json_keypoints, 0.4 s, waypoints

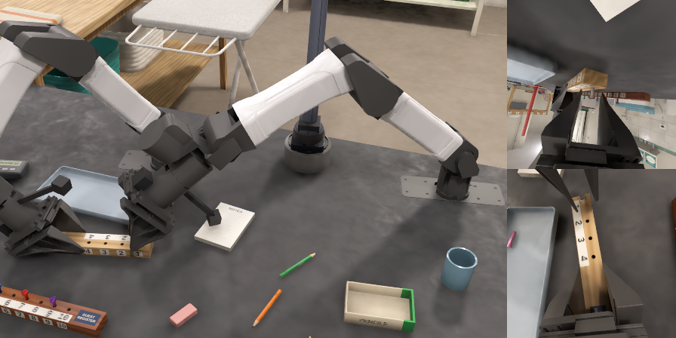R 331 -377 17, -5 60 -80, 100 8 0, 34. L 330 -275 36, 31 -72 -62, 92 39 1, 32. Camera 986 35 719, -79 -12 -61, -15 99 0
{"right": {"points": [337.1, -449.0, 113.4, 303.5, -379.7, 17.4, 357.8, -375.1, 17.3]}, "left": {"points": [292.0, -188.1, 110.4, 353.5, -264.5, 36.5, 305.6, -284.8, 36.0]}}

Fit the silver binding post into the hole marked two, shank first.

{"right": {"points": [336.9, -449.2, 113.4, 308.5, -379.4, 17.4, 352.8, -375.7, 17.3]}, "left": {"points": [292.3, -188.9, 112.0, 339.0, -271.6, 38.0, 320.6, -279.4, 37.8]}}
